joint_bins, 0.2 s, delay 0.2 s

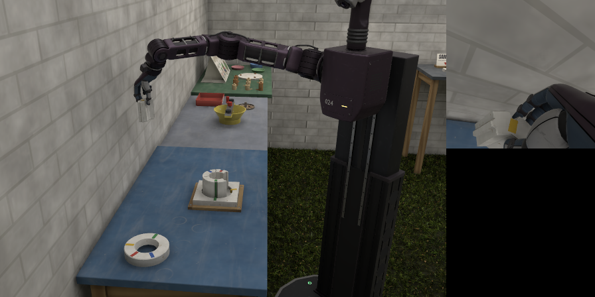R joints 110 55 -117 50 80 -78 70, 544 -530 356, -4 17 -99, 27 -95 -17, 21, tips 13 27 105, 20 61 105, 2 60 104, -8 34 55, -18 33 50. Torso joints 804. Base. Camera 1283 822 807, -58 -71 -39, -78 63 0

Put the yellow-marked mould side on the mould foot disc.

128 128 128 129 128 128 129 18 128 128 128 128 128 128 128 128 128 128 128 128 128 128 128 128 115 115 128
